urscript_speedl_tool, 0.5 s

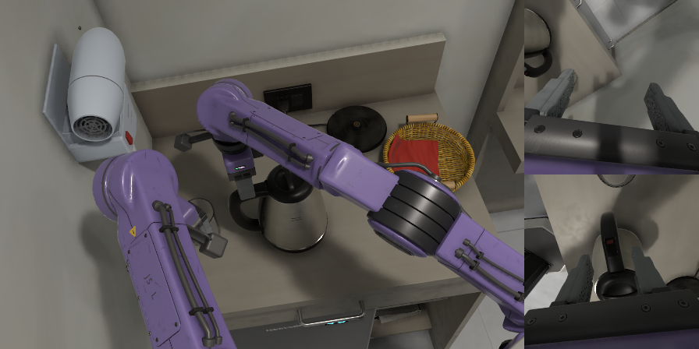R -123 803 542, 0 100 0, -22 0 98, 52. L -194 674 314, 0 100 0, -62 0 -79, 94. Camera 1023, -9 82 56, 99 11 0

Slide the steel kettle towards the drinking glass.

speedl(in_tool([-0.001, 0.002, 0.075, 0.00, 0.00, 0.00]), a=5) # right
rq_move(114) # right
speedl(in_tool([0.000, 0.000, 0.000, 0.00, 0.00, 0.00]), a=5) # left
rq_move(0) # left
